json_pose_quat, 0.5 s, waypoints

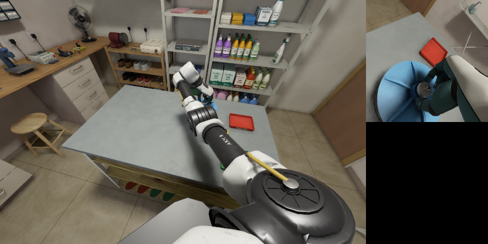R 535 -514 968, 0 0 -100, -59 -81 1, 22, tips 15 21 125, 16 72 126, 6 43 74, -10 40 66, -21 39 59. Base. Head -33 45. Camera 76 -49 1460, 57 -38 -73, -54 -84 1
{"arm": {"position": [0.535, -0.514, 0.968], "rotation": [0.003, 0.950, -0.312, -0.001], "gripper": 0.022, "thumb": [0.015, 0.021, 0.125], "index": [0.016, 0.072, 0.126], "middle": [0.006, 0.043, 0.074], "ring": [-0.010, 0.040, 0.066], "little": [-0.021, 0.039, 0.059]}, "base": [0.000, 0.000, 0.000], "head": [-0.576, 0.784]}

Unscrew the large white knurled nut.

{"arm": {"rotation": [0.002, 0.966, -0.258, -0.002], "gripper": 0.000, "thumb": [0.015, 0.031, 0.125], "index": [0.016, 0.062, 0.125], "middle": [0.006, 0.044, 0.074]}}
